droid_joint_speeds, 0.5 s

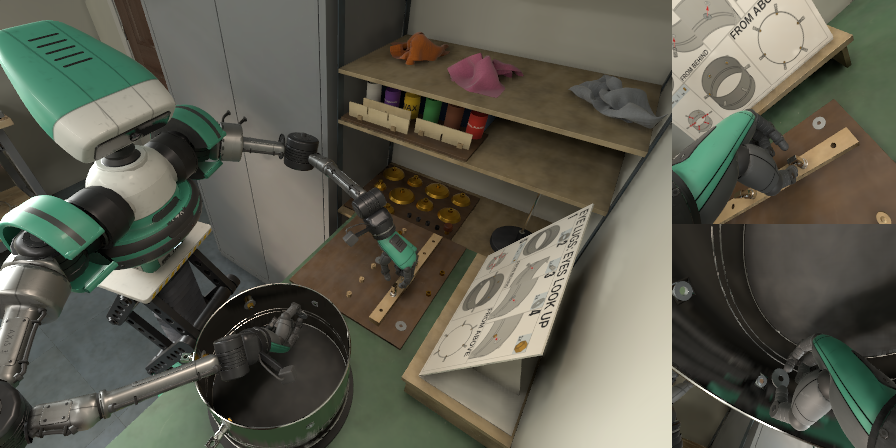R joints 81 65 -97 114 122 -37 123, 437 -56 113, 15 99 -1, 1 -1 -100, 11, tips 17 28 106, 18 64 108, 6 44 66, -10 42 60, -22 40 54. L joints 73 36 -69 82 57 -63 27, 619 126 88, 0 0 -100, -95 30 0, 13, tips 15 -27 124, 15 -66 125, 6 -44 74, -10 -40 66, -21 -39 59. Torso joints 346. Base. Camera 672 -485 833, -24 69 -68, 94 33 0

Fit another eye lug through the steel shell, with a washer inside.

[0.00, 0.00, 0.00, 0.00, 0.00, 0.00, 0.00, 0.91, 0.000, 0.000, 0.000, 0.000, 0.000, 0.000, 0.000, 0.000, 0.000, 0.000, 0.000, 0.000, 0.000, 0.000, 0.000, -0.05, -0.01, -0.01, -0.02, -0.04, 0.05, 0.00, 0.88, 0.000, 0.011, 0.005, -0.002, -0.012, 0.005, 0.000, 0.000, 0.000, 0.000, 0.000, 0.002, 0.000, 0.000, 0.002, 0.000, 0.000, 0.000, 0.000]
